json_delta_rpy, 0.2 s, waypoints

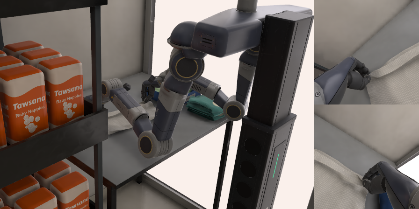R 530 -71 836, 16 9 -98, 98 -9 15, 0, tips 16 45 122, 21 56 126, 4 53 125, -13 49 122, -27 51 109. L 560 209 833, 16 -1 -99, -99 6 -16, 0, tips 17 -46 122, 22 -56 125, 4 -55 124, -13 -51 122, -27 -53 109. Base. Camera -556 1014 1560, 61 -66 -44, -71 -70 6

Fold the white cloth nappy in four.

{"right": {"position": {"x": -1.4, "y": -1.4, "z": -10.0}, "rotation": {"roll": -2.0, "pitch": 7.2, "yaw": 0.2}, "thumb": {"thumb_x": 1.9, "thumb_y": 15.7, "thumb_z": -7.1}, "index": {"index_x": -0.9, "index_y": -13.7, "index_z": -5.4}, "middle": {"middle_x": 0.4, "middle_y": -4.6, "middle_z": -2.2}, "ring": {"ring_x": 0.0, "ring_y": 0.9, "ring_z": 0.0}, "little": {"little_x": 0.1, "little_y": 0.0, "little_z": 0.0}}, "left": {"position": {"x": -1.4, "y": -1.4, "z": -10.0}, "rotation": {"roll": 0.3, "pitch": 7.2, "yaw": 0.0}, "thumb": {"thumb_x": 0.4, "thumb_y": -10.9, "thumb_z": -4.7}, "index": {"index_x": -1.7, "index_y": 10.8, "index_z": -4.2}, "middle": {"middle_x": 0.3, "middle_y": 3.6, "middle_z": -1.8}, "little": {"little_x": 0.2, "little_y": -1.4, "little_z": 0.0}}, "base": {"forward": -0.3, "left": 0.4, "turn_left": 0.0}}
